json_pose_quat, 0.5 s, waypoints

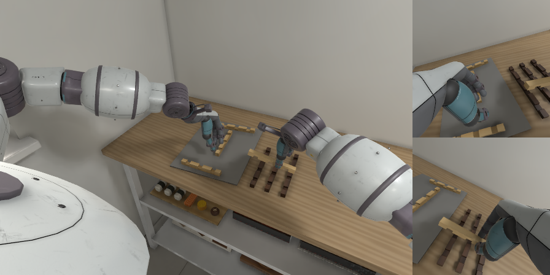R 823 -96 101, -1 19 -98, 100 -4 -2, 2, tips 21 42 153, 24 73 155, 9 56 79. L 819 141 114, -6 -28 -96, -99 -7 8, 28, tips 21 -34 153, 34 -82 155, 9 -82 154. Base. Camera 129 -189 710, 71 37 -60, 43 -90 -6
{"right": {"position": [0.823, -0.096, 0.101], "rotation": [0.074, -0.719, -0.688, -0.061], "gripper": 0.002, "thumb": [0.021, 0.042, 0.153], "index": [0.024, 0.073, 0.155], "middle": [0.009, 0.056, 0.079]}, "left": {"position": [0.819, 0.141, 0.114], "rotation": [0.124, 0.726, -0.672, 0.073], "gripper": 0.028, "thumb": [0.021, -0.034, 0.153], "index": [0.034, -0.082, 0.155], "middle": [0.009, -0.082, 0.154]}, "base": [0.000, 0.000, 0.000]}

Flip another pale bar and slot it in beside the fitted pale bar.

{"right": {"position": [0.799, -0.105, 0.058], "rotation": [-0.022, -0.699, -0.714, -0.007], "gripper": 0.000, "thumb": [0.024, 0.054, 0.149], "index": [0.026, 0.060, 0.150], "middle": [0.009, 0.056, 0.078]}, "left": {"position": [0.776, 0.160, 0.073], "rotation": [-0.011, 0.698, -0.716, -0.001], "index": [0.034, -0.083, 0.155]}}
